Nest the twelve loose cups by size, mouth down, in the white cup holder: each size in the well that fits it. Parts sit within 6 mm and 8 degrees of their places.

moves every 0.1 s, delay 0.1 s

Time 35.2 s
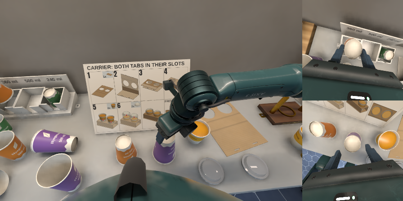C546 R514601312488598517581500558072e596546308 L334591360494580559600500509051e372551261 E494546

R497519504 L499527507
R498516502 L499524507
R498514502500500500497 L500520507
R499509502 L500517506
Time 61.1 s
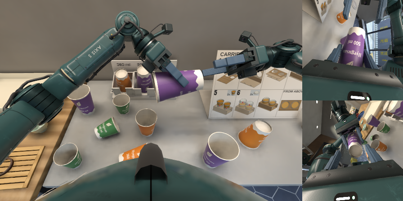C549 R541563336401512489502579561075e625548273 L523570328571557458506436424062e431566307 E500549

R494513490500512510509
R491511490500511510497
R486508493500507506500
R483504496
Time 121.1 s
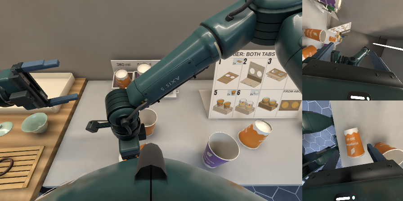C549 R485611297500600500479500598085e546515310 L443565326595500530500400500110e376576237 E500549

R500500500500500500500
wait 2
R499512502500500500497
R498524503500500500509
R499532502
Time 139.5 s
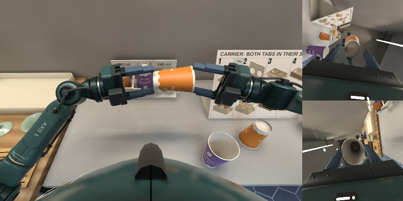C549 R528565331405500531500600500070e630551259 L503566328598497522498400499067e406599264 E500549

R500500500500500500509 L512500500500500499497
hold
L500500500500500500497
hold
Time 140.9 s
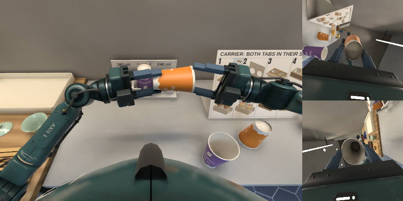C549 R528565331405500531500600500071e630551259 L507566328598497522497400499054e409600266 E500549

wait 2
R500499500500500500532 L501500500500500500497
hold
R500500500 L501500500
L499499500
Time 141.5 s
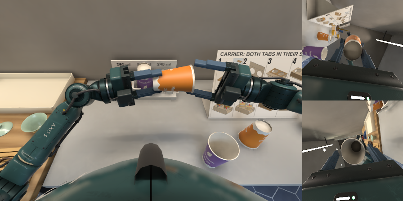C549 R528565331405500531500600500093e630550259 L507566327598497522497400499052e409600266 E500549

L492498500501501502500
R502500499 L485496500502502504496
R513500496 L482493501506504508509
R524500492501500499504 L482490502509506512500
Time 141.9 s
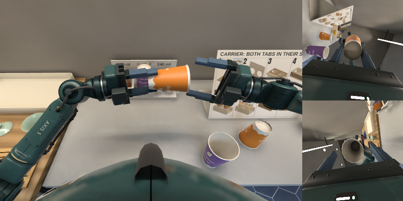C549 R531565330405500531500600500103e631550257 L503564328598502519503400495051e405597267 E500549

R523502490503498497500 L482489505510507514497
R514504490505494495500 L481488507510507515509
R509507490508492492500 L480488511511507515509
R508508489510490490500 L481488513511507515500
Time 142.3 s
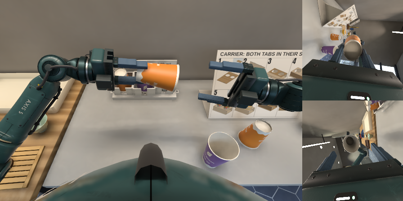C549 R538567326403505525507599507107e633546252 L494559331597521510523405478051e399587277 E500549

R507509488511489489500 L482489514510507515500
R507510488511489489500 L483490516510507515500
R507510487511489489500 L483492518511507515500
R508510488511489490500 L484492519511507516500
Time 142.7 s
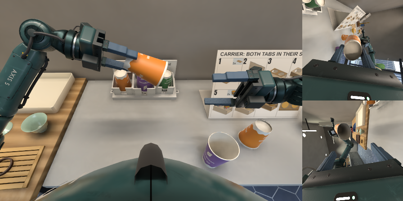C549 R541570321402516513519596523107e633545251 L488556337592538506537415463051e398578285 E500549

R507510488511489490500 L484493521511506516500
R507511488510489489500 L484494522510506515500
R507511488511489489500 L485497523510507515500
R507510488511490489500 L486498524511507515500
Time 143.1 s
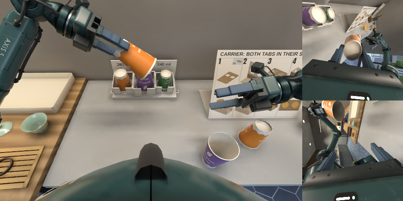C549 R544575316405531501528587541107e633544251 L481553346582557504551432447051e399567294 E500549

R507511488511490489500 L486499525511507515500
R507511488511489489500 L486501525511507515500
R507511489510489489500 L487504525511507515500
R508511489510489489500 L487507525511506515500
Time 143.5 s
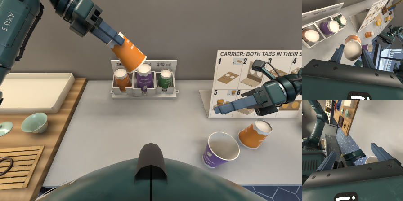C549 R547579311412546492533573559107e633543251 L475553356568573506557454432051e403556301 E500549

R508511489511489490500 L488511525511506515500
R508511489511489490500 L489514524511507515500
R507511489511489489500 L490518522511507515500
R507511489511489489500 L491520520511506516500
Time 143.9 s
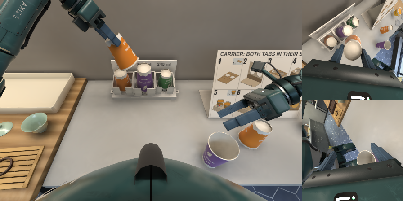C549 R550584306422561487533558575107e633542250 L470558367551585513556478420051e407550305 E500549

R507511490510490489500 L493522517511506515500
R507512491510490489500 L495522513511507515500
R507511492511489489500 L495521510510507515500
R507510492511489489500 L496518508510506515500
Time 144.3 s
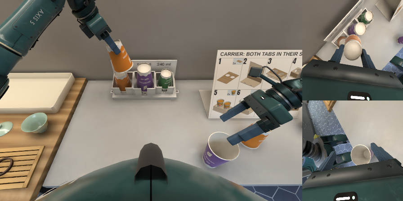C549 R553589302435575487528540587107e633541249 L467568373533592523550504413051e409548306 E500549

R507509493510489489500 L497514505508505512500
R506509494510489490500 L498511503506504508500
R505509494511489490500 L498507502504502505500
R505509495511490489500
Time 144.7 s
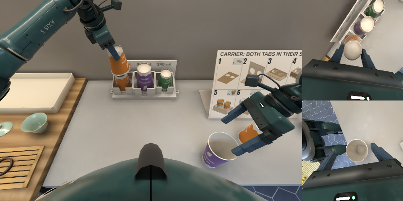C549 R556592299449586490518522596107e634541249 L466573376520593531542521412051e409549306 E500549

R505508497511490489500 L500501500
R504507498510490490500
R503506498508491491500
R501505499506494494500
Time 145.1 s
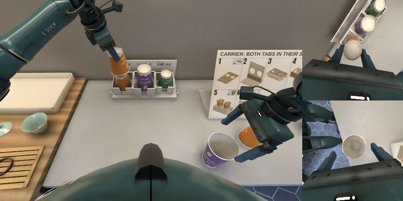C549 R558596298464593497505505600107e633541249 L465574376519593532541522412051e409549306 E500549

R501503499504497496500
R500502499
R500501500
R500501500500499500500
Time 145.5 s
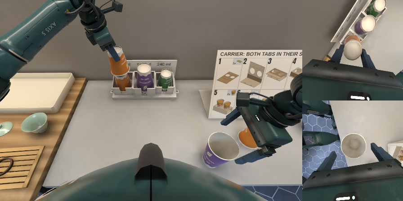C549 R558597298469595501501500600107e633541250 L465574376519593532542522412051e409549306 E500549

R500500500
hold
R500501500500500500497 L500501500
R499510501500500500496 L499511503503500501500
R497518502500500500509e499502506 L498522506505499502500
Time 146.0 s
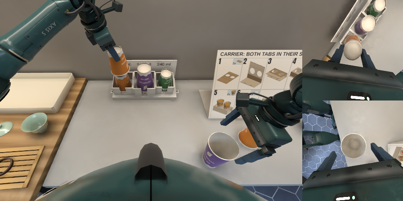C549 R558597298469595501500500600102e633542251 L466574376519593532541522412051e408550305 E500549

R496520502500501500497 L498530508504499501500
R495517502 L499534509
R495515500 L500535509
R496513500500500501497 L500532509
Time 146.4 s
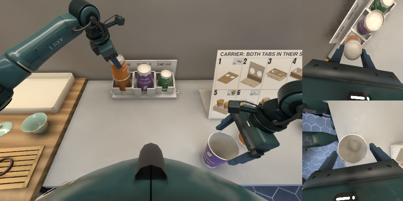C549 R556605298470595500501500600100e633543253 L465585379517592536542527413051e408555304 E500549

R498508500 L500527508
R499503500500500500497 L500522508
R499500500 L500520508501500500509
R500500500500500500497 L499519507500500500509
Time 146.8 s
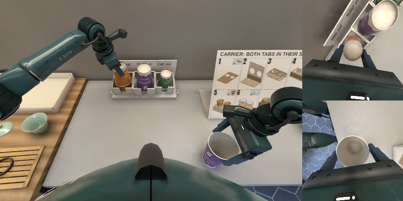C548 R555608298469595501501500600094e632545254 L465598382518591536542526413055e410560304 E500549

L499513504500500501509
L500507502500500501519
hold
hold
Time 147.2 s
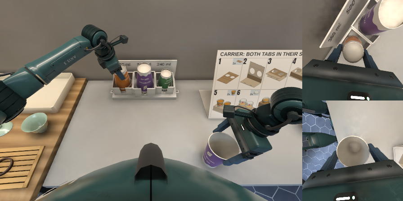C549 R555608298469595500501500600091e632544254 L465602383517592536541526413066e411561304 E500549

R500500500500500500497
R500500500500500500509 L500499500
R500500500500500500497
hold
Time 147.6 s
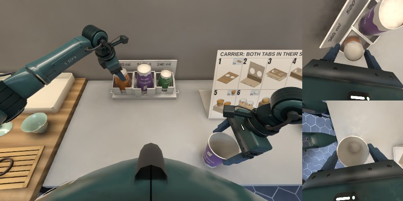C549 R555608298469595501501500600089e632545254 L465602384517592536541527413076e411561304 E500549

hold
hold
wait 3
R500500500500500500497
R500500500500500500496
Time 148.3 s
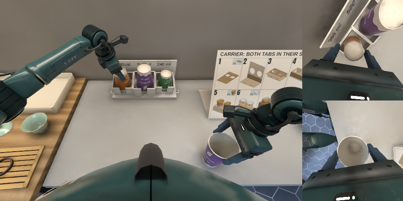C549 R555608298469595501501500600087e632544254 L465602384517592536541527413076e411561304 E500549

R500500500500500500509
R500500500500500500497
hold
hold
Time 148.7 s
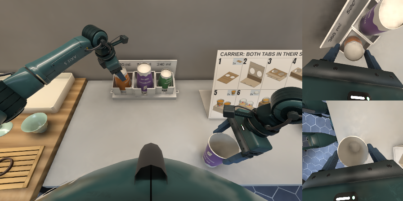C549 R555608298469595501501500600085e632544254 L465602384517592536541527413076e411561304 E500549

R499500500500500500496
R499500500500500500509
R500500500500500500497
hold
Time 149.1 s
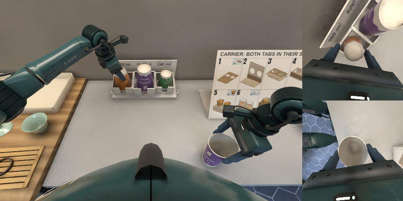C549 R555608298469595501501500600083e632545254 L465602384517592536541527413076e411561304 E500549

hold
R500497501500499500496 L500486496e498499499
R500493501499500500500 L500474493500499499500
R499488501498501500500 L500474491498498496500
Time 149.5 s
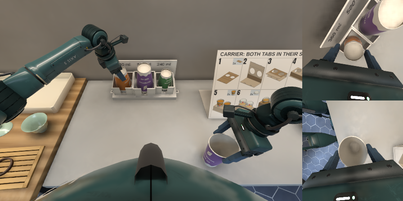C549 R555608298469595500500500600080e632544254 L465600383517592536541527413076e411561304 E500549

R498485502497503500500 L501483490495497493500
R495485505493507500500 L502488489492495489500
R492487507489511500500 L503489487490494486500
R490488509487513501500 L503489486489494485500
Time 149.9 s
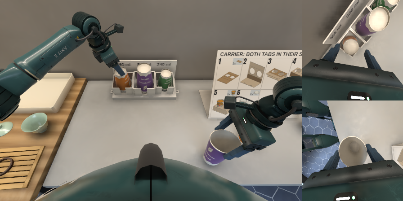C549 R554602299469595497506506600079e632544257 L466591379525592532548517414076e409559303 E500549

R489488510487513502500 L504489485489494485500
R488487511487513503500 L504488485489493485500
R487487512487513503500 L504488485490493485500
R486487512487513504500 L503489485490494485500
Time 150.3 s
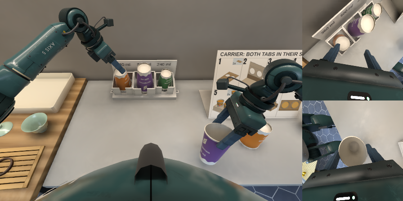C549 R549597303464592485524525594079e628546265 L467586373542588520557492418076e406560301 E500549

R486487513488513505500 L503489486489494485500
R486486513488514505500 L504488486489494486500
R486487513488514506500 L504488485490494486500
R485487514488513507500 L503488485490494485500
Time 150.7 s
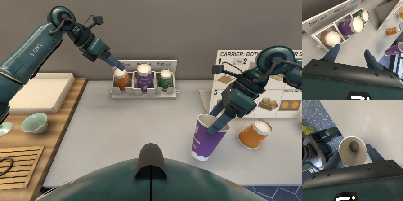C549 R543591309454586476539543581079e625548272 L469581366559580512560467427076e403563298 E500549

R485487514489513507500 L503488486489493485500
R485487514489513507500 L503488486489494485500
R485487514490514508500 L503488486489494485500
R485486515490514509500 L504487486490494485500
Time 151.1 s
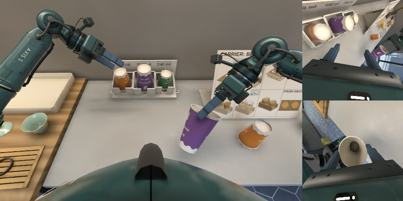C549 R537586315441576473548560563079e622549276 L470576360574567507557444440076e399567293 E500549

R485486515490513509500 L504488486490494485500
R485486516491513510500 L503488487489493485500
R485486516492513510500 L503488487489493485500
R485486516492514511500 L503487487490494485500
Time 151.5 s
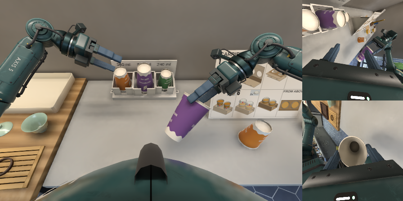C549 R531580321426563476550575544079e621551278 L471571354586550506547424456076e396572288 E500549

R485487516492514511500 L504488488490494485500
R485487517493513511500 L504489489489494486500
R485486517493513512500e499504500 L503490490489494486500
R486486517494514512500e500503499 L503490491490494485500
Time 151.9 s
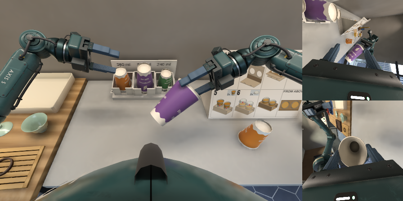C549 R523573329412546487542588523079e620553279 L473565349595529509531408475076e393579279 E500549

R486486517494514512500 L503491492490493485500
R487486517495513513500 L504492493490493485500
R487487516496513513500 L504492495490494485500e505516484
R488488516497514513500 L504494497492495488500e506514488
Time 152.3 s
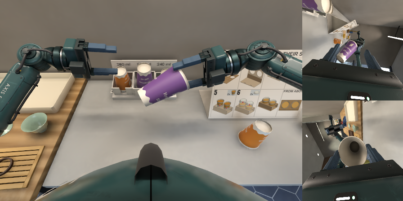C549 R518568336405531500530595510079e620555278 L474562346598512515514402490076e393583274 E500549

R490488515497514513500 L504496498494497492500
R492489513498514513500 L503498498496498495500
R493490512499513513500
R494492510499510511500
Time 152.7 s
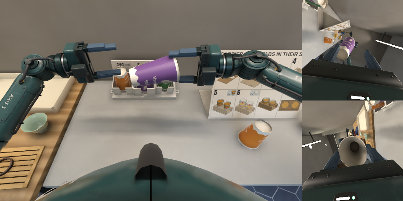C549 R514563342403512519513599502079e619560277 L476560344598501520501400500076e394588270 E500549

R495494508499508508500
R497496505500505505500
hold
hold
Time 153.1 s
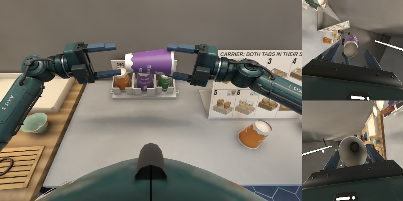C549 R512560346405501531501600500079e618565276 L476560344598500520500400500076e394588270 E500549

hold
L507503494500497499497
L513505488500495499496
L518504490500496500500
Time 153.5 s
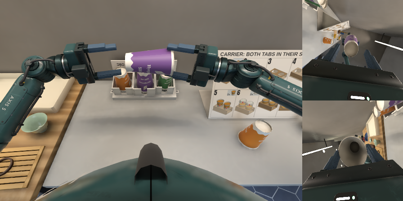C549 R512560346405500531500600500079e618565276 L478561343597500523500400500072e394589267 E500549

L520502497500498500497
R500500501 L520501501500499500500
L517500501500499500497
L509500500
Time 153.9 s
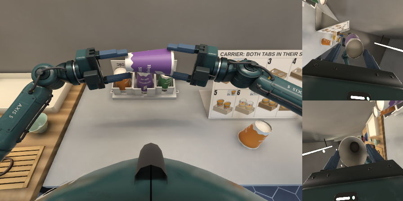C549 R512560346405500531500600500079e618565276 L485561341597500526500400500069e395590268 E500549

L503500500500500500497
hold
L500500500500500500497
hold
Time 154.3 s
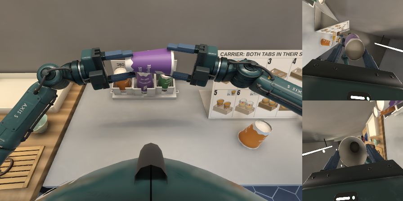C549 R512560346405500531500600500079e618565276 L487561341597500526500400500063e396590269 E500549

L500500500500500500497
hold
hold
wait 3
R500500500500500500531 L501500500500500500497
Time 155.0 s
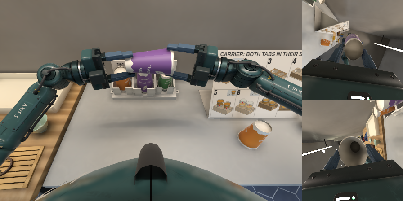C549 R512560346405500531500600500079e618565276 L487561341597499526500400500057e396590269 E500549

L501500500500500500509
L501500500500500500497
L499500500
L493500500500500502500
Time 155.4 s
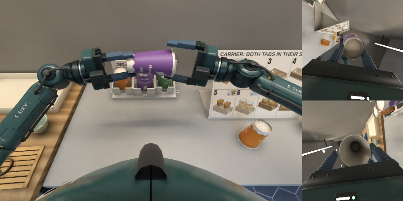C549 R512560346405500531501600500105e618565276 L488561341597499526500400500055e396590269 E500549

R502500499 L487500501500500504500
R513500495 L489499504501499509500
R525500491500500500497 L494499508501499515500
R532505488501500496500 L500497511502499518500
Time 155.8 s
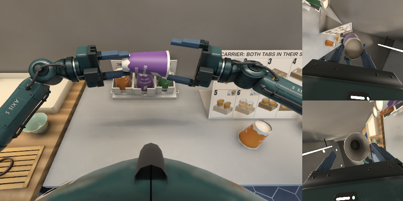C549 R517560344405501531501600500107e621564271 L484561343596512527513401499052e392584272 E500549

R533510487502500491497 L502497513502498518496
R533515486504500486500 L503497513501498518509
R533517485505500483497 L503497514501498518500
R534518485505499482500 L505497514502498518500
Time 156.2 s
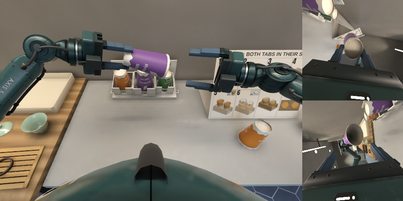C549 R530565339406514532516599504101e627558263 L485560348590533529535406497052e390575280 E500549

R534518485504499482497 L505497514502498518500
R534518485504500481500 L505496515502498518500
R534518485505500481497 L506496515502498518500
R535519486505500482500 L506497514501498518500
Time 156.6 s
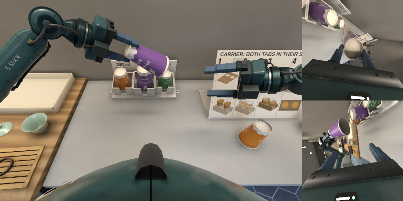C549 R545572332413536533542590510095e632547252 L487559354577554533558419496052e394565291 E500549

R535519486505499482497 L506497514501498518500
R535518486504499481500 L505497514502498518500
R535518486504500481497 L505497514502498518500
R536519486504500482500 L505498514502498518500
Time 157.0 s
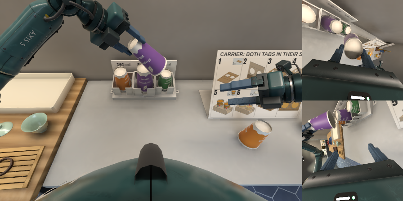C549 R560580326425556536564575516089e634538241 L489557360559572536578437496052e402555301 E500549

R536519486505500482497 L505498513502498518500
R536518486505500482500 L505498513502498518500
R536518486505500482497 L504499512502499518500
R536518487505500482500 L503500511502499518500
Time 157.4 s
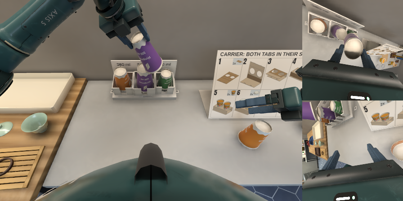C549 R575588320443571540582554521083e634528232 L491557366538584540592460497052e412545308 E500549

R536518487504500481497 L502501510502498518500
R536518487504500481500e495484485 L501502509502498518500
R536518488505500482497 L500504508501498518500
R533517489505500482500 L500504506501498515500
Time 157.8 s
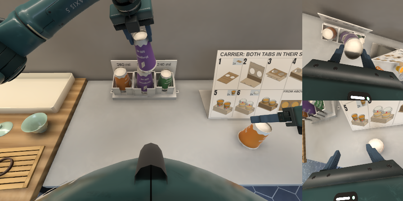C549 R591596314464581546593528524077e632520225 L492557370513590542599486498052e423537312 E500549

R529516491504500482497 L499504503501499510500
R523513495503500485500 L499503502501500506500
R516511497503500489497
R510507498502500494500
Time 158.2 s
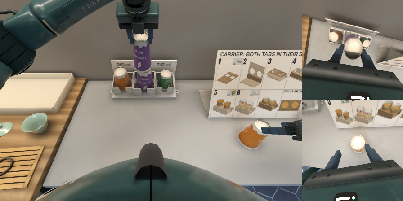C549 R603602311484585551597503525071e630514223 L492559372500590544600500499052e429533313 E500549

R504503499501500497500
R502501500
hold
L500501500
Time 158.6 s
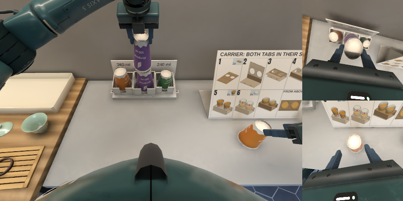C549 R604603310487585551597500526071e630514223 L492559372500590544600500499052e429533313 E500549

R500500500500500500504
hold
R500500500500500500497
R501506504 L500505501501500500500
